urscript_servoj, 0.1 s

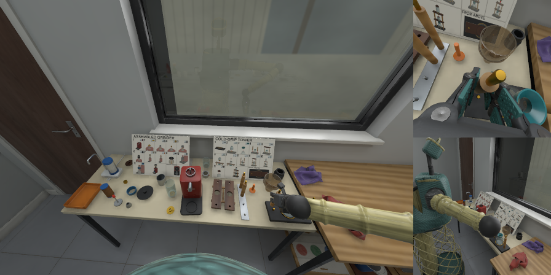R joints 93 59 55 132 25 58 90, 633 -220 118, 60 9 -79, 15 -99 0, 21. Torso joints 737. Base. Camera 134 24 839, 76 23 -60, 29 -96 0
servoj([1.6208, 1.0256, 0.9528, 2.2959, 0.4443, 1.0088, 1.5698])
rq_move(208)
set_torso([0.737])
set_base([0.000, 0.000, 0.0000])

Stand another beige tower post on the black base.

servoj([1.6209, 1.0373, 0.9484, 2.3030, 0.4377, 1.0071, 1.5673])
rq_move(230)
set_base([0.000, 0.000, 0.0001])
